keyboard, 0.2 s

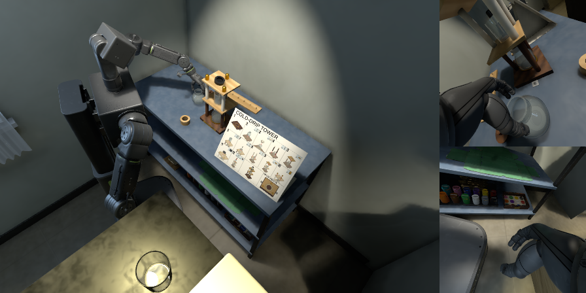R -262 1476 570, -32 91 25, 95 30 13, 34, tips 12 16 105, 20 63 105, 6 62 105, -8 34 55, -18 33 50. L -89 1070 1305, 0 100 0, -91 0 40, 61, tips 13 -3 105, 20 -77 105, 5 -77 105, -9 -34 55, -18 -33 50. Base. Camera 1952, 3 78 63, 100 -4 0

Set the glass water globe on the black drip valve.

R> x1 L> f2 z2 index 0 0 1
